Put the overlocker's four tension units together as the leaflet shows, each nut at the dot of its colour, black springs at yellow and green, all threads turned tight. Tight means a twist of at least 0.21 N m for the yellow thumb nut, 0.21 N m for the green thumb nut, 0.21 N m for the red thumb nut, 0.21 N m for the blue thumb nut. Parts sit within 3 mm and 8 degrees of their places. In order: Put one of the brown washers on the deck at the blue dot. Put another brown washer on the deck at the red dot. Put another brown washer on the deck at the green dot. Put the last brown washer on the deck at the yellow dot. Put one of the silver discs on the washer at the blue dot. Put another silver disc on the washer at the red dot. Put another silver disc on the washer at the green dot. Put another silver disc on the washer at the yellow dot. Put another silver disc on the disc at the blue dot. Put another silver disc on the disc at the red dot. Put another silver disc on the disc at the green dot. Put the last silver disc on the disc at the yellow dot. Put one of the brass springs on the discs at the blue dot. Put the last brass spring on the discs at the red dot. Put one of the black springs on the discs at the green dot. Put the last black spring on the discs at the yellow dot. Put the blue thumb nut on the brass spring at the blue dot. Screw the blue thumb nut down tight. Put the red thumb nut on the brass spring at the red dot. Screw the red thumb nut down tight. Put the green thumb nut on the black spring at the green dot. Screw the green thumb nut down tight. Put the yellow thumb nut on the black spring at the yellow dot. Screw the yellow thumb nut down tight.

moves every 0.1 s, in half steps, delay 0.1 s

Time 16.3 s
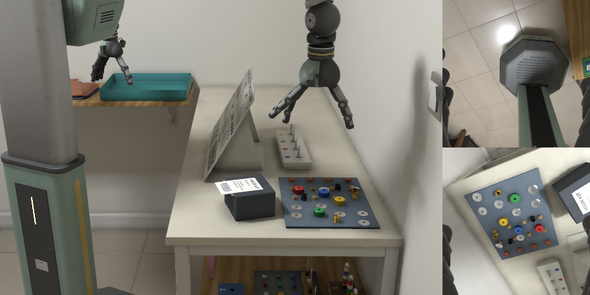C523 R553610552500600500405500530126t500424645i523603629m500574647r477603629e488497547 L396633747500600501590501456126t500576645i523426647m500426647r477426647e331528754

hold
hold
hold
hold
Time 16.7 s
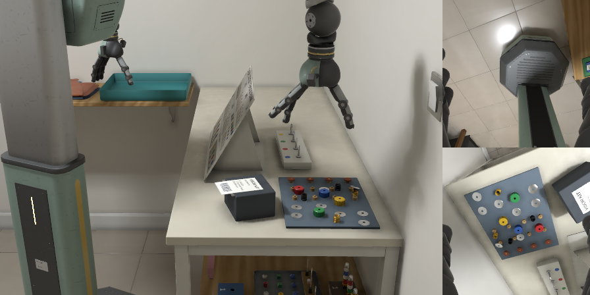C523 R553610553500600500405500530126t500424645i523603629m500574647r477603629e488497547 L396634747500600500590500456126t500576645i523426647m500426647r477426647e331528754

hold
hold
R497502499 L497504499
R497514499e503516501 L497516499e503516501
